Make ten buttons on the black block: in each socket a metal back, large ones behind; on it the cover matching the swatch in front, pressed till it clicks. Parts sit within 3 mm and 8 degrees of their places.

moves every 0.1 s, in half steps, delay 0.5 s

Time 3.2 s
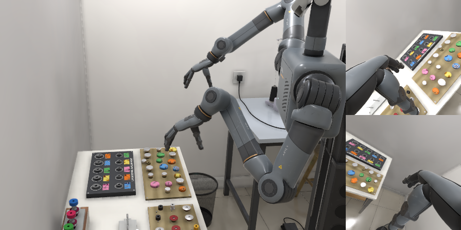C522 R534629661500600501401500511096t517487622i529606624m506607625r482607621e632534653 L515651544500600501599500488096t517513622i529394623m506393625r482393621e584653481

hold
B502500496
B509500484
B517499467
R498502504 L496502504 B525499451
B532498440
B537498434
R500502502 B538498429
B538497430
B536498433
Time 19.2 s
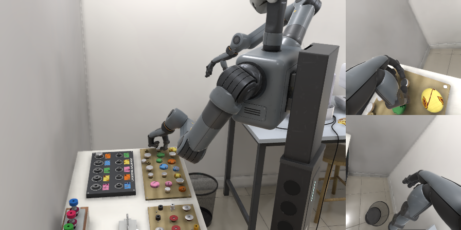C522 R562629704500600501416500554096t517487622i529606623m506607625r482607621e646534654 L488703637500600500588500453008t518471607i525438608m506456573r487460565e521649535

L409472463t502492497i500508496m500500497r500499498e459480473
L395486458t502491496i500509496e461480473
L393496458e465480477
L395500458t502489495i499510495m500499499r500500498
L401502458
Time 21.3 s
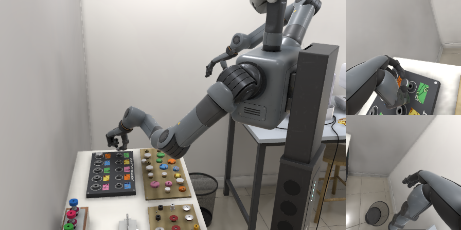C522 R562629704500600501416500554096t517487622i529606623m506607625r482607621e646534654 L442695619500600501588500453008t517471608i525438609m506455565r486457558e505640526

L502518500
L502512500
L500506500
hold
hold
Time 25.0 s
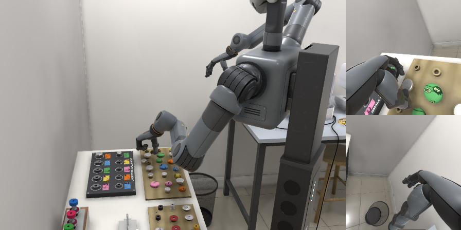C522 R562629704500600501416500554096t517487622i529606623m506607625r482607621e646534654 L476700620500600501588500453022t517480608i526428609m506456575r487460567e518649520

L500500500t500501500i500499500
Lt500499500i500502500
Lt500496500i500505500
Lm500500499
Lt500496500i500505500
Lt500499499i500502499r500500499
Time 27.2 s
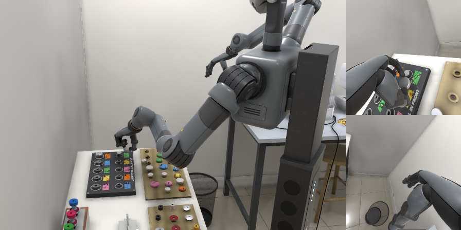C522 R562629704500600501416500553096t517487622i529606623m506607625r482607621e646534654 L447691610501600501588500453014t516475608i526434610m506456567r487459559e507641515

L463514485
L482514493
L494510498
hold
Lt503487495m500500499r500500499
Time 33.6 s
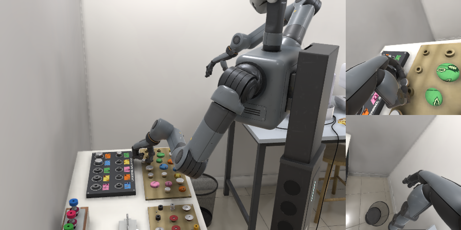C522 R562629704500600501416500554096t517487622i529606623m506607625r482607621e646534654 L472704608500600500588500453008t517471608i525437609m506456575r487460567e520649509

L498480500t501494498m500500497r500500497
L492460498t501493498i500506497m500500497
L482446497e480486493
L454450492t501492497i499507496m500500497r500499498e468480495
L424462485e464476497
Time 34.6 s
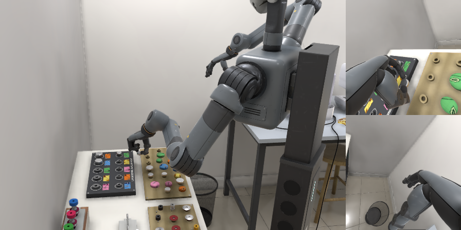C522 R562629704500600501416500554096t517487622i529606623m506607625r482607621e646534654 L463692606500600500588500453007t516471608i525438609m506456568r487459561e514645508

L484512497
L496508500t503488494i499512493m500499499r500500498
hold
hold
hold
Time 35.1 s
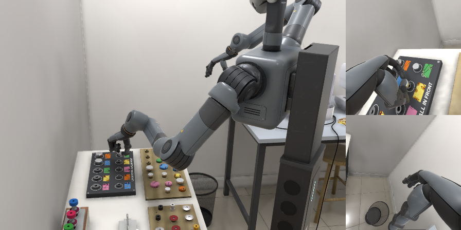C522 R562629704500600501416500553096t517487622i529606623m506607625r482607621e646534654 L445694603501600501588500453007t516471608i525438610m506456565r487458558e508641510

hold
hold
L502500500
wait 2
L500500500
hold
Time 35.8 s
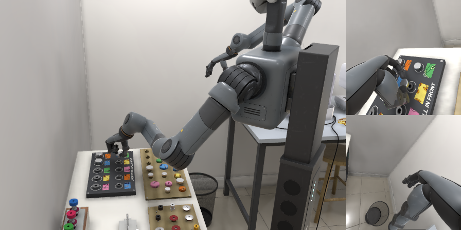C522 R562629704500600501416500554096t517487622i529606623m506607625r482607621e646534654 L445695603501600501588500453008t516471608i525438609m506455564r486458556e508641510

L500506500
L498514500t504487494m500500499
L498520500
L500520502
L500518500
L500516500
L500514500
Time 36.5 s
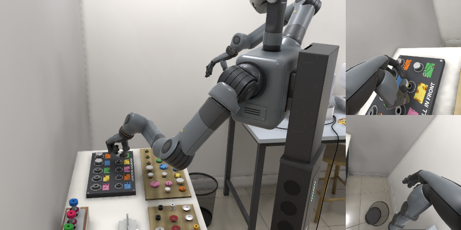C522 R562629704500600501416500554096t517487622i529606623m506607625r482607621e646534654 L445696603501600501588500453008t516471608i525438609m506455564r486458556e508641510

hold
hold
hold
L500504498t503491496i499509495
L500502498t501497499i500503499
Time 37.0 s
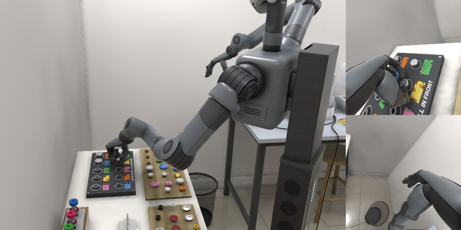C522 R562629704500600501416500554096t517487622i529606623m506607625r482607621e646534654 L445700603500600501588500453008t516471608i525438609m506455563r486458556e509642512

Lt500501500i500499500
L500500500t500501500i500498500
Lt500502500i500497500
L500500500t500503500i500497500
Li500497500m500501503r500501503
Lm500501507r500502506
Lt501500500m500502507r500502507
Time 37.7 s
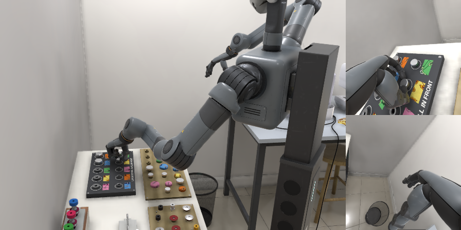C522 R562629704500600501416500554096t517487622i529606623m506607625r482607621e646534654 L444700603500600501588500453008t516471608i525438609m506455563r486458556e509642512

L500498500t501502500i500497499m500500507r500501506
L500490500t501506500i501494499m500500505r500500504
L502480500r500500503
L514466504
L532458511
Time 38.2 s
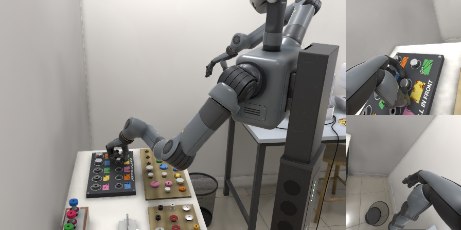C522 R562629704500600501416500554096t517487622i529606623m506607625r482607621e646534654 L445701603501600501588500453013t516474608i526434610m506456568r487459561e509642512

L559464522
L583480529e518514501
L595492533e524518507
L597498535e528520513
L597502535
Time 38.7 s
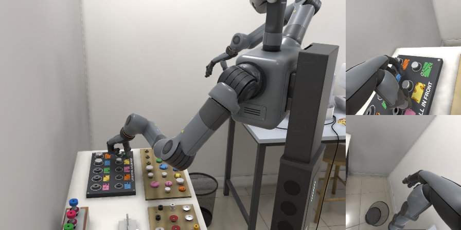C522 R562629704500600501416500554096t517487622i529606623m506607625r482607621e646534654 L447695604500600501588500453021t517480608i526428609m506456574r487460566e509642511

L597502535
L597502535
L595500535
L591504533
L585508531e525512527
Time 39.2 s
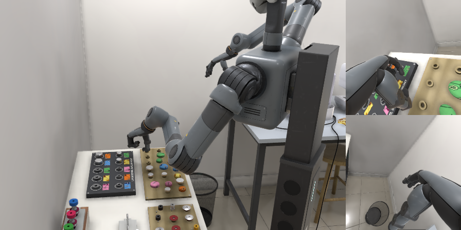C522 R562629704500600501416500554096t517487622i529606623m506607625r482607621e646534654 L469691612500600501588500453021t517480608i526428609m506456574r487460567e514646512

L569516524
L549522518
L528524509
L512520504500500500500
hold
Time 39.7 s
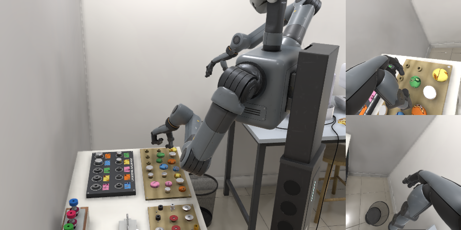C522 R562629704500600501416500554096t517487622i529606623m506607625r482607621e646534654 L495692621500600501588500453021t517480608i526428609m506456574r487460567e524651518

L500504500
hold
hold
L500512500
L498522500
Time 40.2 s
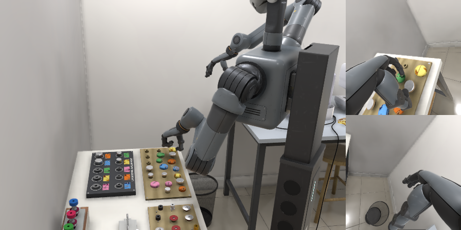C522 R562629704500600501416500554096t517487622i529606623m506607625r482607621e646534654 L504697624500600500588500453021t517480608i526428609m506456574r487460567e528653521

L498526498
L500524498t500498500i500502500
L500518500t500497499
L500510500t500499500
Lt500497499i500503499r500500499
Lt500500501i500500501r500500501
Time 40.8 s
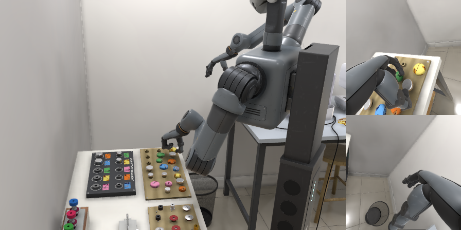C522 R562629704500600501416500554096t517487622i529606623m506607625r482607621e646534654 L504700624500600500588500453021t517480608i526427609m506456574r487460567e528653521

Lt500499501i500502501r500500501
Lt500497501i500504501
Lt500496500i500505500
Lt500496500i500505500r500500499
Lt501497498i500504498
Lm500500498r500500497
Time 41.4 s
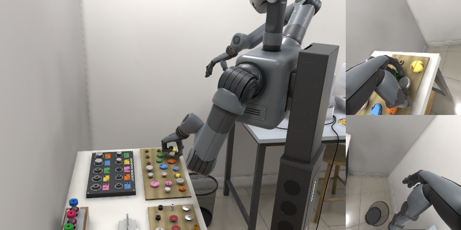C522 R562629704500600501416500554096t517487622i529606623m506607625r482607621e646534654 L504703624500600501588500453017t517477608i526430609m506456574r487460567e529654521

L500500500t501496498i500505498m500500497
L500490500t501494498m500500497r500500497
L498478500t500494498i499506497m500500497r500500497
L490460496
L478446487t501493498i500508497m500500497r500499498e480494489
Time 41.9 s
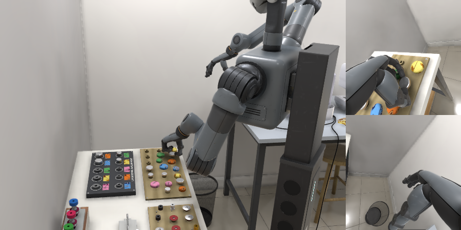C522 R562629704500600501416500554096t517487622i529606623m506607625r482607621e646534654 L504703624500600501588500453014t517476608i526434609m506456574r487460566e529654521

L449452474e471488477
L421468461t501492497i499509496m500500498r500499498e467484467
L410484453e467482461
L406494451t501490497i499510495m500499498r500499498e469482459
L406498451e471480463
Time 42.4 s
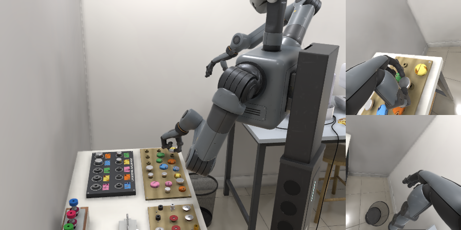C522 R562629704500600501416500554096t517487622i529606623m506607625r482607621e646534654 L503697624500600501588500453014t517475608i526433609m506456570r487460562e528653521

L406498451t502489496i499511494m500500498r500499498e471478465
L406500451e471478469
L406500451t503488495i499512494m500500498e473478471
L406500451e473476475
L406500451
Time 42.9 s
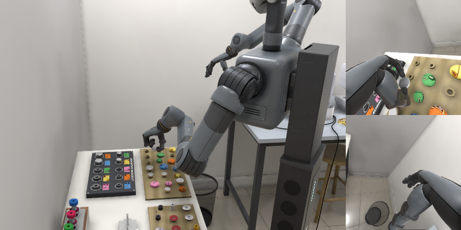C522 R562629704500600501416500553096t517487622i529606623m506607625r482607621e646534654 L481691613501600501588500453014t516475608i526434609m506456567r487458559e520649512

L406498453
L406498453
L410500453
L416502455t502487495m500500499r500500499
L427508461
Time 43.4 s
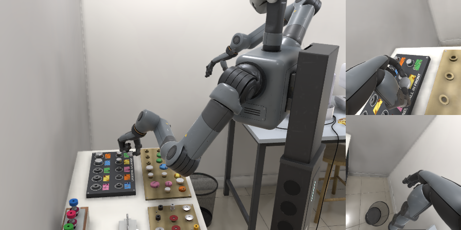C522 R562629704500600501416500554096t517487622i529606623m506607625r482607621e646534654 L456691599501600501588500453014t517475608i526434609m506455564r486457558e513643504

L443512472
L467514481
L484512491
L494508496
hold
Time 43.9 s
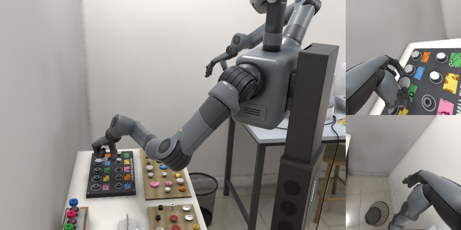C522 R562629704500600501416500554096t517487622i529606623m506607625r482607621e646534654 L431692587501600501588500453014t517475608i526434609m506455564r486457557e506637502

hold
hold
L500510500
L500520500
L500524500
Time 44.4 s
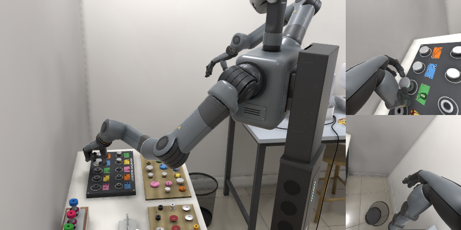C522 R562629704500600501416500554096t517487622i529606623m506607625r482607621e646534654 L425695584500600501588500453014t517475608i526434609m506455563r486457557e503635503

L500520500
L500518500
L500514500
L500510500
hold
L500506498
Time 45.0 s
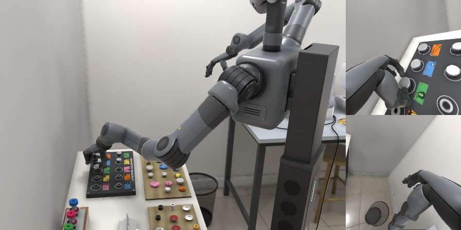C522 R562629704500600501416500554096t517487622i529606623m506607625r482607621e646534654 L425699584500600501588500453014t517475608i526434609m506455563r486457557e504636504

hold
Lt502490497i499510496
L500504498t501497499i500503499
L500502498t500501500i500499500
Lt500502500
Lt500503500i500498500
Lt500503500i500497500
Li500497500
Li500497500m500501505r500501504
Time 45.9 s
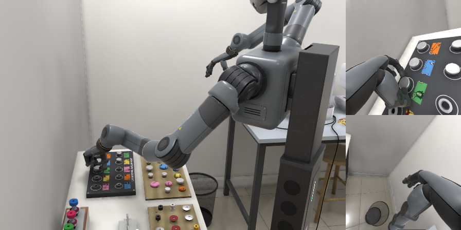C522 R562629704500600501416500554096t517487622i529606623m506607625r482607621e646534654 L424700584500600501588500453014t516475608i526434609m506455563r486457557e504637505

L500496502t501500500m500502507r500501505e494494498
L500488500m500502507r500501505
L502478498t501497500i500503500m500499508r500501507
L520464499t501497499i500503499m500499505r500501505
L542456496t500498500i500502500
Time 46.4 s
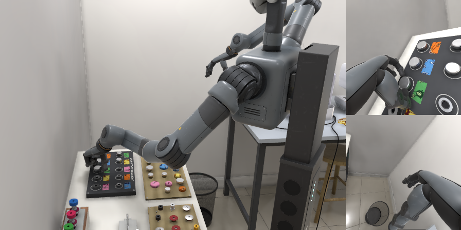C522 R562629704500600501416500554096t517487622i529606623m506607625r482607621e646534654 L425701584500600501588500453019t516479608i526430609m506456564r487458558e505637505

L572466491t500497499i500503499
L594482489t500494498i499507497m500500497r500500497
L607494488t500501500i500501500m500500501r500500501
L609500488t500502501i500498501m500500501r500500501
L611502488e548508456
